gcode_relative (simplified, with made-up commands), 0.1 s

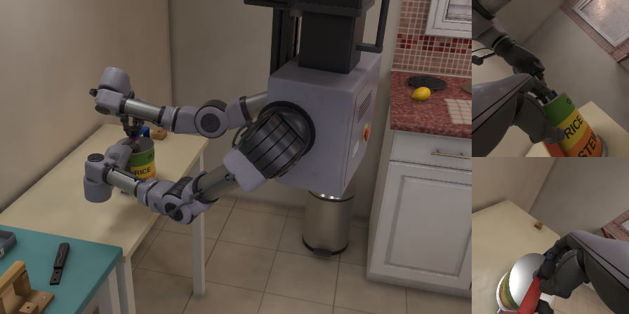R 668 -183 209, 0 0 -100, 11 -99 0, 41, tips 14 19 124, 23 75 126, 5 75 125, -11 41 60, -27 38 54. L 624 -116 132, 18 -78 -60, -14 58 -80, 61, tips 14 -9 125, 24 -85 126, 5 -85 126, -11 -40 66, -27 -37 60. Base. Camera -269 1056 932, 37 -80 -48, -90 -43 2

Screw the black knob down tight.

T1 G91 G1 X-0.1 Y1.1 Z0.0 A0.5 B0.0 C10.5 S40.5
T1 M100 (thumb) 1.2 1.1 0.0
T1 M100 (ring) 0.2 1.6 2.0
T1 M100 (little) 0.2 0.4 1.1
T2 G91 G1 X0.0 Y0.0 Z0.0 A0.0 B0.0 C0.0 S57.3
